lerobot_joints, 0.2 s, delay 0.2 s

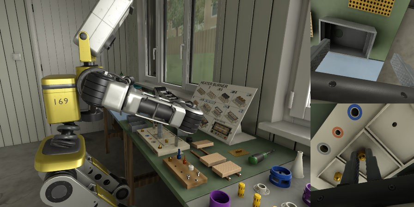R joints 68 17 -81 109 71 -99 119, 348 -7 36, 0 0 -100, 51 86 0, 13. L joints 96 91 -106 132 -97 83 -48, 289 346 62, 0 0 -100, -100 -2 0, 110. Torso joints 300. Base. Camera -6 -779 398, 38 89 -23, 92 -39 -1
{"right_j1.pos": 68.0, "right_j2.pos": 17.4, "right_j3.pos": -80.8, "right_j4.pos": 108.8, "right_j5.pos": 70.6, "right_j6.pos": -98.7, "right_j7.pos": 118.8, "right_grip.pos": 12, "left_j1.pos": 96.2, "left_j2.pos": 91.4, "left_j3.pos": -106.1, "left_j4.pos": 132.4, "left_j5.pos": -96.8, "left_j6.pos": 82.8, "left_j7.pos": -47.5, "left_grip.pos": 100, "t1.pos": 300.0, "forward.pos": 0.0, "left.pos": 0.0, "turn_left.pos": 0.0}

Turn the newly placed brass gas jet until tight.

{"right_j1.pos": 63.8, "right_j2.pos": 16.6, "right_j3.pos": -76.8, "right_j4.pos": 108.7, "right_j5.pos": 67.3, "right_j6.pos": -102.4, "right_j7.pos": 159.5, "right_grip.pos": 8, "left_j1.pos": 96.1, "left_j2.pos": 91.4, "left_j3.pos": -106.1, "left_j4.pos": 132.4, "left_j5.pos": -96.8, "left_j6.pos": 82.7, "left_j7.pos": -47.5, "left_grip.pos": 100, "t1.pos": 300.4, "forward.pos": -0.1, "left.pos": 0.0, "turn_left.pos": 0.0}
